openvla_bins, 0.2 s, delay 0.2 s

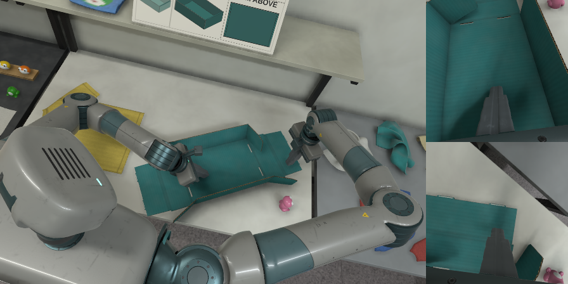R 284 71 1131, -15 51 85, 35 83 -44, 0. L -31 111 1073, 43 29 85, 34 82 -45, 0. Base. Camera 1745, 14 -52 -84

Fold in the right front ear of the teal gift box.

136 139 123 128 128 128 0 128 128 128 128 128 128 0 128 128 128
